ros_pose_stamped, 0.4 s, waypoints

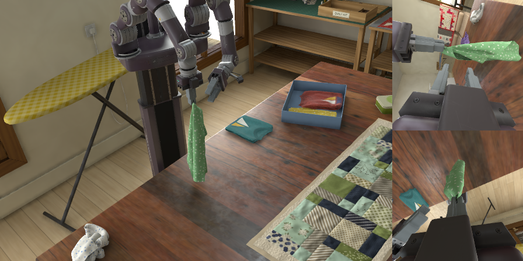R 505 -74 418, 1 0 -100, 7 -100 0, 2. L 466 29 391, 53 -78 -33, -19 27 -94, 40. Base. Camera 1784 -619 1214, -76 33 -56, 45 89 -9
right_pose: {position: {x: 0.5048, y: -0.0741, z: 0.4176}, orientation: {x: -0.999, y: -0.037, z: -0.004, w: 0.001}}
right_gripper: {position: 0.0018}
left_pose: {position: {x: 0.4663, y: 0.0292, z: 0.3910}, orientation: {x: -0.243, y: 0.780, z: -0.552, w: 0.169}}
left_gripper: {position: 0.0400}
base: {forward: 0.0000, left: 0.0000, turn_left: 0.000}

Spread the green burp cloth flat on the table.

right_gripper: {position: 0.0000}
base: {forward: 0.0001, left: -0.0001, turn_left: 0.000}
